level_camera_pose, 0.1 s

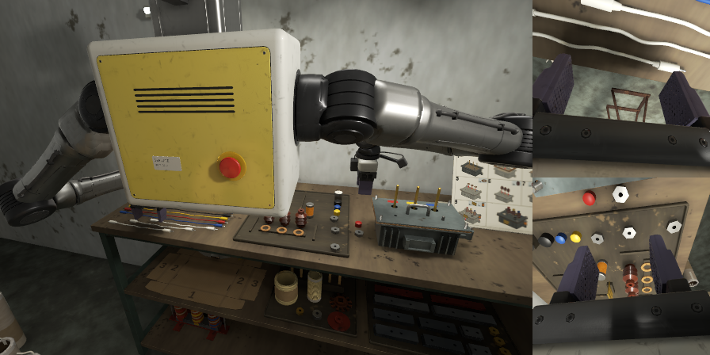R 306 374 795, 1 100 3, -23 4 -97, 56. L -463 513 887, 0 100 0, 98 0 -22, 94. Base. Camera 573, -1 38 92, 100 4 0
R576594449501600503477504403056 L384628472500600500598500478094 B500500500

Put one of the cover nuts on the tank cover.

R568600451501600503518502402040
